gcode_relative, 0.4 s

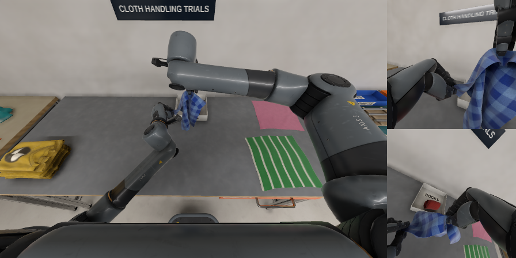R 603 15 1126, 1 0 -100, 96 -28 1, 0, tips 15 38 124, 24 50 125, 6 51 126, -13 48 121. L 577 108 1020, 65 -36 -67, -70 -62 -35, 0, tips 16 -39 123, 24 -49 125, 6 -46 124, -13 -47 121. Base. Head 0 52. Camera 125 0 1461, 62 0 -79, 0 -100 0

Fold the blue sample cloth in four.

T1 G91 G1 X-0.6 Y-19.9 Z-1.5 A-0.7 B-2.3 C10.0 S0.0
T2 G91 G1 X1.5 Y-0.9 Z22.8 A7.1 B6.8 C-11.0 S0.0
T2 M100 (thumb) -0.4 -0.5 1.0
